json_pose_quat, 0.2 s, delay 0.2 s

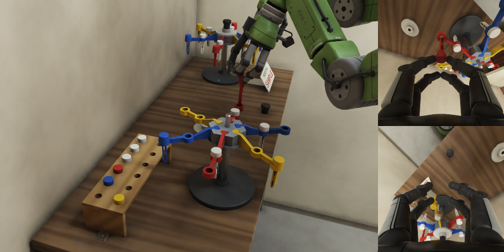R 386 -455 235, 0 0 -100, 67 75 0, 29, tips 18 -23 146, 18 23 146, -18 23 146, -18 -23 147. L 413 -80 256, 37 22 -90, -47 88 2, 18, tips 19 16 147, 18 -17 147, -18 -8 144, -18 7 144. Base. Camera 273 814 647, 24 -82 -52, -95 -30 3
{"right": {"position": [0.386, -0.455, 0.235], "rotation": [0.001, -0.357, -0.934, 0.000], "gripper": 0.029, "thumb": [0.018, -0.023, 0.146], "index": [0.018, 0.023, 0.146], "middle": [-0.018, 0.023, 0.146], "ring": [-0.018, -0.023, 0.147]}, "left": {"position": [0.413, -0.080, 0.256], "rotation": [0.214, -0.236, 0.946, 0.062], "gripper": 0.018, "thumb": [0.019, 0.016, 0.147], "index": [0.018, -0.017, 0.147], "middle": [-0.018, -0.008, 0.144], "ring": [-0.018, 0.007, 0.144]}, "base": [0.000, 0.000, 0.000]}

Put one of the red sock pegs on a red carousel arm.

{"right": {"position": [0.387, -0.455, 0.235], "rotation": [0.001, -0.356, -0.934, 0.000], "middle": [-0.018, 0.022, 0.146]}, "left": {"position": [0.413, -0.080, 0.225], "rotation": [0.216, -0.232, 0.946, 0.066], "gripper": 0.003, "thumb": [0.019, 0.010, 0.144], "index": [0.018, -0.007, 0.144], "ring": [-0.018, 0.006, 0.144]}}
